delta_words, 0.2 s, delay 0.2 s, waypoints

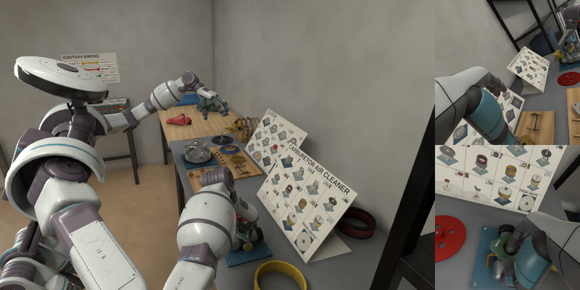R 62 690 735, -22 96 15, 97 23 -4, 5, tips 23 40 134, 28 75 135, 8 54 79. L -21 477 1382, 28 93 -22, -74 35 57, 119, tips 21 14 152, 30 -130 154, 6 -130 154. Base. Camera 774, 0 43 90, 100 1 0

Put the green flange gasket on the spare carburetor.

R right 1 up 48 near 3 tipaway 1 cw 1 close 1t500500500i500501500m500499503 L near 1m500500500 B500500500
